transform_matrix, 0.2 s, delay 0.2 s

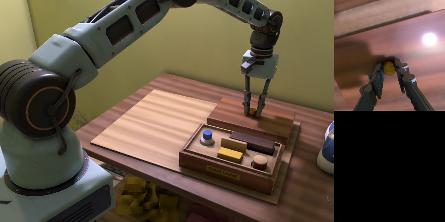R 690 -56 73, 0 -1 -100, -29 96 -1, 25. Base. Camera -156 -484 592, 62 60 -50, 69 -72 0
matrix: -0.956 -0.293 0.000 0.690 -0.293 0.956 -0.007 -0.056 0.002 -0.006 -1.000 0.073; gripper: 0.025
base: 0.000 0.000 0.000

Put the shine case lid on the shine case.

matrix: -0.956 -0.293 0.001 0.682 -0.293 0.956 -0.007 -0.059 0.001 -0.007 -1.000 0.118; gripper: 0.000
